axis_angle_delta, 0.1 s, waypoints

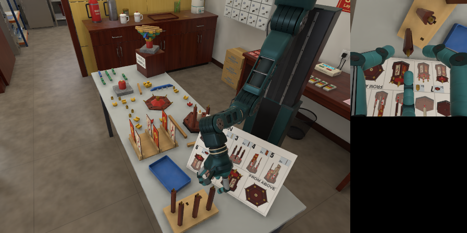R 536 106 212, 0 0 -100, -25 -97 0, 52, tips 0 -35 153, 30 17 153, -30 17 153. Base. Camera 963 339 896, -53 -57 -62, -74 67 2

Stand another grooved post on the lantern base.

position: -0.1 -0.1 -3.9; rotation: 0.35 0.30 -0.89 0.2; gripper: 2.2; thumb: 0.0 1.6 0.0; index: -1.4 -0.9 0.0; middle: 1.4 -0.8 0.0
base: 0.1 0.0 0.0
